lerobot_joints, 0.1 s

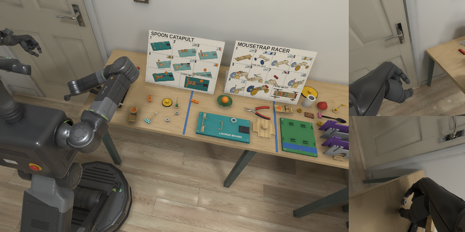R joints 106 13 -120 114 41 -81 75, 478 -42 15, 27 -46 -85, 87 50 0, 18, tips 14 23 125, 15 70 126, 6 43 74, -9 40 66, -22 39 59. L joints 125 72 -107 108 95 -54 45, 514 278 207, 0 -41 -91, -100 0 0, 5, tips 15 -32 125, 16 -61 126, 6 -43 74, -10 -40 66, -22 -39 59. Torso joints 216. Base. Camera -276 -606 1023, 55 9 -83, 19 -98 2
{"right_j1.pos": 106.2, "right_j2.pos": 13.2, "right_j3.pos": -119.6, "right_j4.pos": 114.4, "right_j5.pos": 40.9, "right_j6.pos": -80.9, "right_j7.pos": 74.8, "right_grip.pos": 19, "right_thumb_x.pos": 14.5, "right_thumb_y.pos": 23.3, "right_thumb_z.pos": 124.7, "right_index_x.pos": 15.1, "right_index_y.pos": 69.8, "right_index_z.pos": 125.9, "right_middle_x.pos": 6.1, "right_middle_y.pos": 43.3, "right_middle_z.pos": 73.9, "right_ring_x.pos": -9.5, "right_ring_y.pos": 40.2, "right_ring_z.pos": 65.8, "right_little_x.pos": -21.5, "right_little_y.pos": 39.0, "right_little_z.pos": 59.1, "left_j1.pos": 124.9, "left_j2.pos": 71.7, "left_j3.pos": -107.2, "left_j4.pos": 108.0, "left_j5.pos": 95.1, "left_j6.pos": -53.7, "left_j7.pos": 45.5, "left_grip.pos": 5, "left_thumb_x.pos": 15.4, "left_thumb_y.pos": -32.1, "left_thumb_z.pos": 124.8, "left_index_x.pos": 15.8, "left_index_y.pos": -61.0, "left_index_z.pos": 125.6, "left_middle_x.pos": 6.2, "left_middle_y.pos": -43.4, "left_middle_z.pos": 74.5, "left_ring_x.pos": -9.6, "left_ring_y.pos": -40.4, "left_ring_z.pos": 65.7, "left_little_x.pos": -21.6, "left_little_y.pos": -39.2, "left_little_z.pos": 59.5, "t1.pos": 215.9, "forward.pos": 0.0, "left.pos": 0.0, "turn_left.pos": 0.0}

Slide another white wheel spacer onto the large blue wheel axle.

{"right_j1.pos": 106.2, "right_j2.pos": 13.3, "right_j3.pos": -119.7, "right_j4.pos": 114.4, "right_j5.pos": 40.9, "right_j6.pos": -80.7, "right_j7.pos": 74.8, "right_grip.pos": 12, "right_thumb_x.pos": 15.0, "right_thumb_y.pos": 28.9, "right_thumb_z.pos": 124.7, "right_index_x.pos": 15.1, "right_index_y.pos": 63.9, "right_index_z.pos": 125.9, "right_middle_x.pos": 5.8, "right_middle_y.pos": 43.5, "right_middle_z.pos": 74.1, "right_ring_x.pos": -9.5, "right_ring_y.pos": 39.4, "right_ring_z.pos": 65.4, "right_little_x.pos": -21.4, "right_little_y.pos": 39.0, "right_little_z.pos": 59.1, "left_j1.pos": 124.9, "left_j2.pos": 71.6, "left_j3.pos": -107.2, "left_j4.pos": 108.0, "left_j5.pos": 95.1, "left_j6.pos": -53.7, "left_j7.pos": 45.4, "left_grip.pos": 6, "left_thumb_x.pos": 15.5, "left_thumb_y.pos": -31.9, "left_thumb_z.pos": 124.8, "left_index_x.pos": 15.8, "left_index_y.pos": -61.1, "left_index_z.pos": 125.7, "left_middle_x.pos": 6.0, "left_middle_y.pos": -43.6, "left_middle_z.pos": 74.6, "left_ring_x.pos": -9.7, "left_ring_y.pos": -40.4, "left_ring_z.pos": 65.6, "left_little_x.pos": -21.0, "left_little_y.pos": -39.2, "left_little_z.pos": 60.0, "t1.pos": 215.9, "forward.pos": 0.0, "left.pos": -0.1, "turn_left.pos": 0.0}
